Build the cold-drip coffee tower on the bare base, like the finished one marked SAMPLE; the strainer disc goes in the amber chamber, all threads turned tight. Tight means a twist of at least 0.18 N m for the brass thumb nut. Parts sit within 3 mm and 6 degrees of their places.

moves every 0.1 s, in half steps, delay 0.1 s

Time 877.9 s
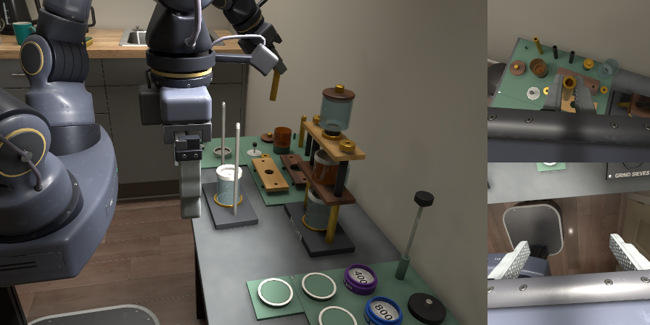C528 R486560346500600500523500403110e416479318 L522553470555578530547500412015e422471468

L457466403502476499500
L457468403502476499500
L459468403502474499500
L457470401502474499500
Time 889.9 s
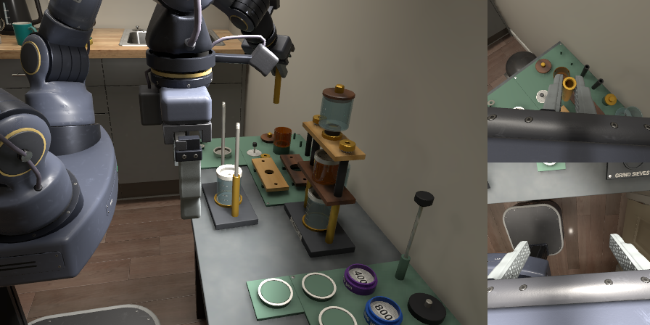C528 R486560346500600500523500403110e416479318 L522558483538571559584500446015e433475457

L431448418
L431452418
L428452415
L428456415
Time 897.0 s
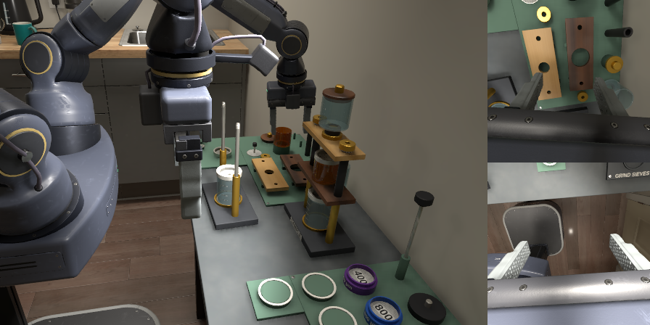C528 R486560346500600500523500403110e416479318 L537599470504600507599496510069e465504468

L531570515486486506500
L516550509493492502500
L505526504
hold
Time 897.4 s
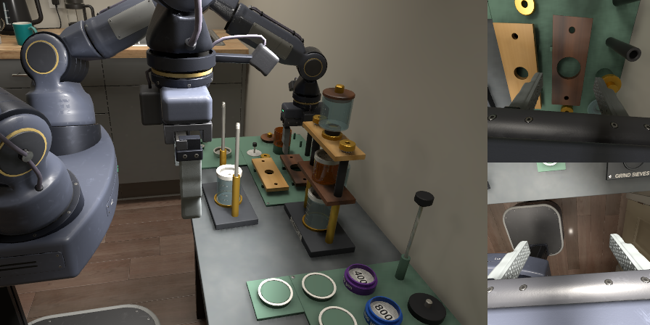C528 R486560346500600500523500403110e416479318 L542610472500600500598500517069e472516471

hold
hold
L496512501
L496526501
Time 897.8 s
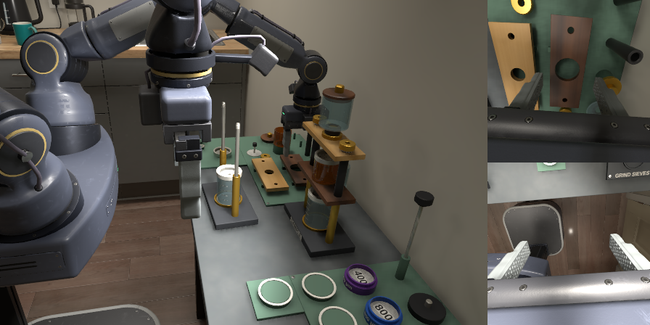C528 R486560346500600500523500403110e416479318 L541612472500600501598500517069e472516471

L496536501
L498532501498498499500
L496528501
L498526501
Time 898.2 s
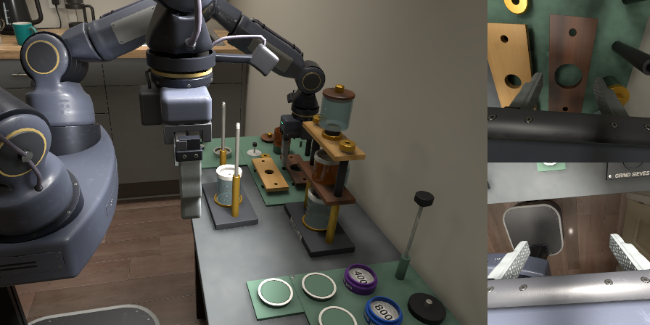C528 R486560346500600500523500403110e416479318 L541618472500600500598500518069e473519472

L498524499
L498522499
L498514501
hold
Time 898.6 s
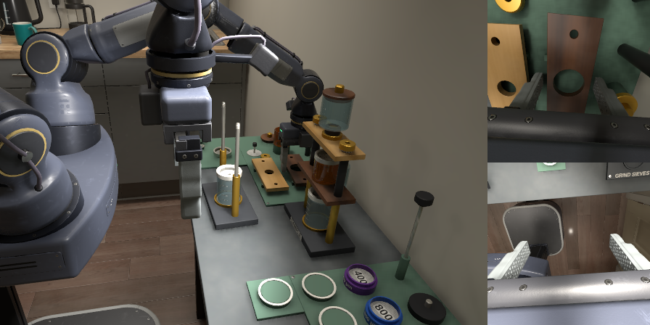C528 R486560346500600500523500403110e416479318 L541622472500600500598500518069e474522471

hold
L498498499500500500460
L498498499500500500460
L498498499500500500460
L498498501500500500460
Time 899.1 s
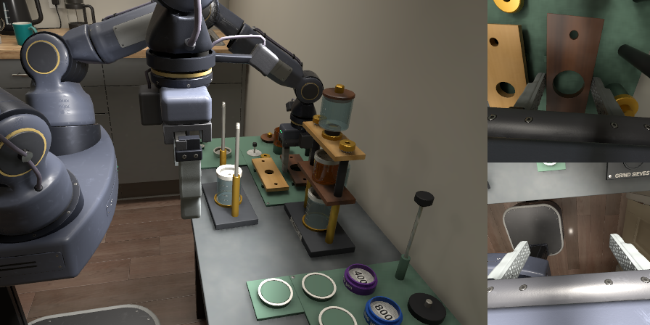C528 R486560346500600500523500403110e416479318 L541623472500600500598500518057e474522471

L498498501500500500490
L498498501500500500490
L498498499500500500490
hold
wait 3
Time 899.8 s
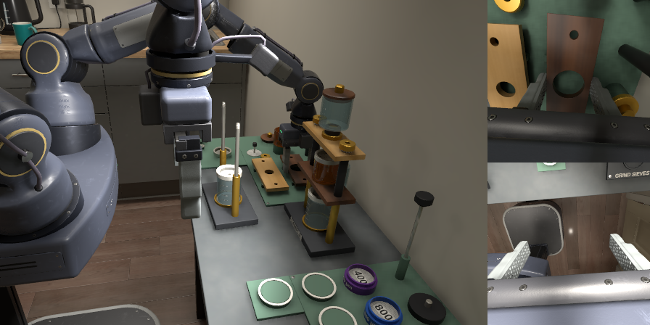C528 R486560346500600500523500403110e416479318 L541623472500600500598500518057e474522471

hold
L498474501
L498448501
L494432500
L484432500
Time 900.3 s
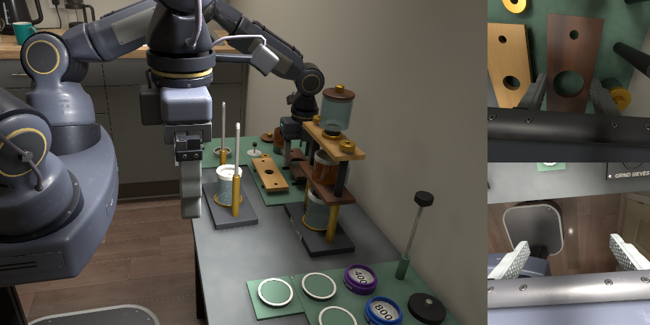C528 R486560346500600500523500403110e416479318 L541614472500600500598500518057e472517471

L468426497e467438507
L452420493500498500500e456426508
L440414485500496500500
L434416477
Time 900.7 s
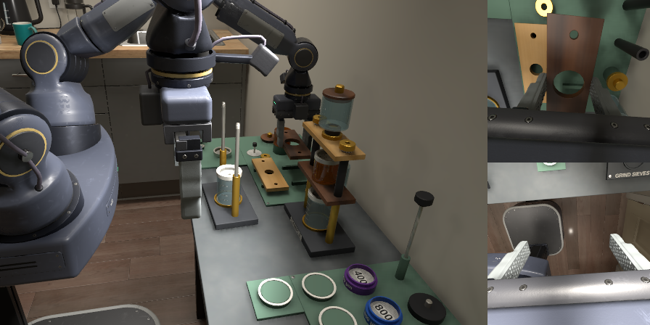C528 R486560346500600500523500403110e416479318 L532599470501600500598499519057e463502472

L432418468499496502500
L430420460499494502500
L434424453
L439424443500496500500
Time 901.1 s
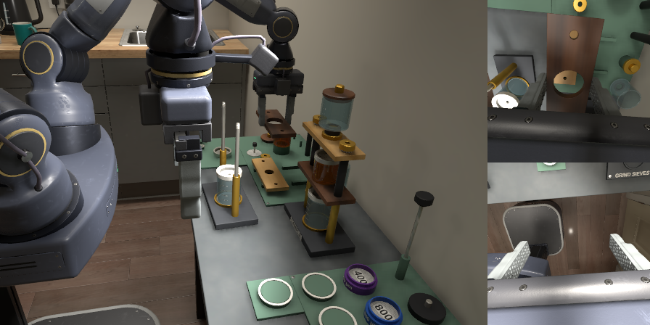C528 R486560346500600500523500403110e416479318 L518581461500600500597500523057e450487470

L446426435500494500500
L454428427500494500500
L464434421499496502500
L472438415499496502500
